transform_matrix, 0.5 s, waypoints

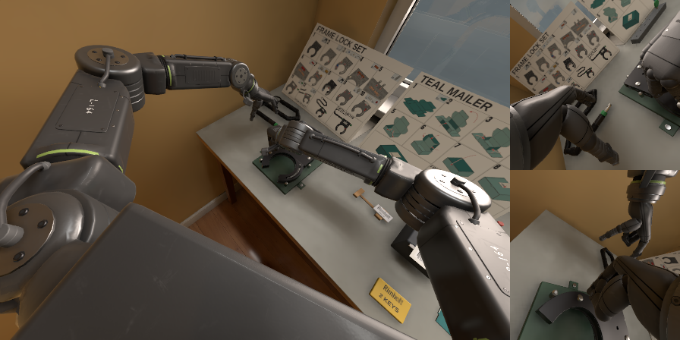R 534 149 852, 9 8 -99, 76 63 12, 0, tips 18 37 68, 15 39 104, 5 37 63, -8 34 56, -19 33 50. L 633 221 892, 0 0 -100, -76 65 0, 81, tips 13 11 103, 20 -89 104, 6 -90 105, -9 -33 55, -18 -33 50. Base. Camera 118 30 1367, 49 22 -84, 40 -91 0
right matrix: -0.639 0.764 0.092 0.534 0.769 0.634 0.076 0.149 0.000 0.119 -0.993 0.852; gripper: 0.000; thumb: 0.018 0.037 0.068; index: 0.015 0.039 0.104; middle: 0.005 0.037 0.063; ring: -0.008 0.034 0.056; little: -0.019 0.033 0.050
left matrix: -0.646 -0.763 -0.001 0.633 -0.763 0.646 0.000 0.221 0.000 0.001 -1.000 0.892; gripper: 0.081; thumb: 0.013 0.011 0.103; index: 0.020 -0.089 0.104; middle: 0.006 -0.090 0.105; ring: -0.009 -0.033 0.055; little: -0.018 -0.033 0.050
base: 0.000 0.000 0.000

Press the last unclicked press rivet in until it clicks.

right matrix: -0.639 0.764 0.092 0.533 0.769 0.634 0.076 0.148 0.000 0.119 -0.993 0.831; index: 0.014 0.040 0.105; middle: 0.005 0.036 0.062; little: -0.019 0.032 0.051
left matrix: -0.646 -0.763 -0.001 0.633 -0.763 0.646 0.000 0.221 0.001 0.001 -1.000 0.892; thumb: 0.012 0.011 0.103
